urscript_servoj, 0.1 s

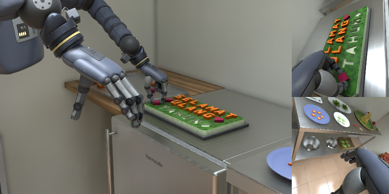R joints -6 104 2 122 75 -49 43, 473 -387 252, 0 0 -100, 100 0 0, 96, tips 15 -12 123, 21 106 124, 4 106 125, -13 107 122, -28 104 102. L joints 52 84 -88 121 29 -37 63, 426 354 44, 0 0 -100, -100 10 0, 8, tips 15 -31 124, 15 -64 125, 7 -45 63, -10 -43 56, -22 -42 51. Torso joints 772. Base. Camera 696 -1068 510, -20 93 -30, 98 21 -2
servoj([-0.1009, 1.8217, 0.0280, 2.1233, 1.3145, -0.8541, 0.7512]) # right
rq_move(0) # right
set_thumb([0.015, -0.012, 0.123]) # right
set_index([0.021, 0.106, 0.124]) # right
set_middle([0.004, 0.106, 0.125]) # right
set_ring([-0.013, 0.107, 0.122]) # right
set_little([-0.028, 0.104, 0.102]) # right
servoj([0.9142, 1.4667, -1.5423, 2.1166, 0.5043, -0.6522, 1.0955]) # left
rq_move(233) # left
set_thumb([0.015, -0.031, 0.124]) # left
set_index([0.015, -0.064, 0.125]) # left
set_middle([0.007, -0.045, 0.063]) # left
set_ring([-0.010, -0.043, 0.056]) # left
set_little([-0.022, -0.042, 0.051]) # left
set_torso([0.772])
set_base([0.000, 0.000, 0.0000])

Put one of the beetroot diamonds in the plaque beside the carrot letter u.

servoj([-0.1041, 1.8229, 0.0306, 2.1227, 1.3147, -0.8532, 0.7519]) # right
servoj([0.9125, 1.4636, -1.5429, 2.1129, 0.5017, -0.6510, 1.0975]) # left
rq_move(230) # left
set_thumb([0.015, -0.029, 0.124]) # left
set_index([0.015, -0.066, 0.125]) # left
set_middle([0.007, -0.044, 0.064]) # left
set_ring([-0.010, -0.042, 0.056]) # left
set_little([-0.021, -0.041, 0.052]) # left
set_base([0.000, 0.000, -0.0001])
